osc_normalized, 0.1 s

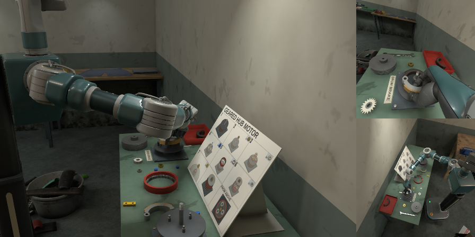R 515 -49 85, -30 30 -91, 66 75 3, 3, tips 15 33 124, 16 58 126, 7 45 63, -10 43 56, -22 42 51. Base. Camera -41 -1104 585, 47 82 -32, 87 -50 1

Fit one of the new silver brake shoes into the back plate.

[0.001, -0.001, -0.020, 0.000, 0.000, 0.000, 1.00, 0.000, 0.000, 0.000, 0.000, 0.000, 0.000, 0.000, 0.000, 0.000, 0.000, 0.000, 0.000, 0.000, 0.000, 0.000, 0.000, 0.000, 0.000]
